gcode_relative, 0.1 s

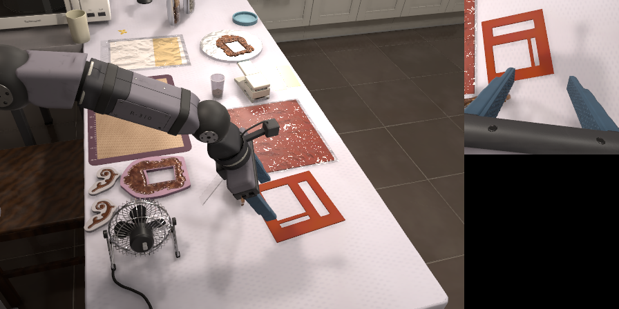R 0 -648 155, 6 -47 -88, -97 17 -16, 84. Camera -541 -407 830, 70 -21 -69, -25 -97 3

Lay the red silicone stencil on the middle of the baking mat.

G91 G1 X1.9 Y-16.6 Z-21.6 A-0.8 B2.4 C4.0 S84.2
